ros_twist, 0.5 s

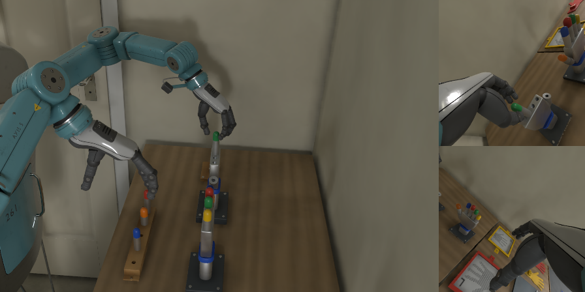R 437 -174 1209, 0 0 -100, 100 0 0, 96, tips 15 -12 123, 21 106 124, 4 106 125. L 589 284 1066, 3 1 -100, -94 34 -2, 29, tips 15 -24 124, 24 -67 125, 6 -69 126. Camera 627 -861 1735, -2 85 -53, 100 5 4

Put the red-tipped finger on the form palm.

right_twist: {linear: {x: 0.000, y: 0.000, z: 0.000}, angular: {x: 0.00, y: 0.00, z: 0.00}}
right_gripper: {position: 0.096}
right_thumb: {thumb_x: 0.000, thumb_y: 0.000, thumb_z: 0.000}
right_index: {index_x: 0.000, index_y: 0.000, index_z: 0.000}
right_middle: {middle_x: 0.000, middle_y: 0.000, middle_z: 0.000}
left_twist: {linear: {x: -0.139, y: -0.062, z: -0.023}, angular: {x: 0.00, y: 0.03, z: -0.57}}
left_gripper: {position: 0.040}
left_thumb: {thumb_x: 0.000, thumb_y: 0.000, thumb_z: 0.000}
left_index: {index_x: 0.000, index_y: -0.002, index_z: 0.000}
left_middle: {middle_x: 0.000, middle_y: 0.000, middle_z: 0.000}
